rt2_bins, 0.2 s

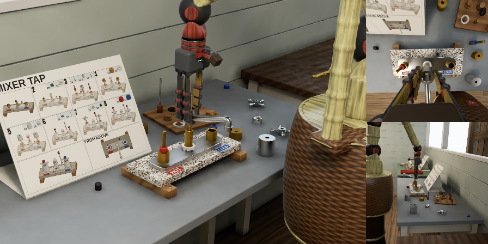R 381 279 175, 0 0 -100, 20 -98 0, 36. Base. Camera -808 1242 810, 72 -57 -40, -60 -80 4

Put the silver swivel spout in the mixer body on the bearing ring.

0 128 128 120 128 128 128 255 128 128 128
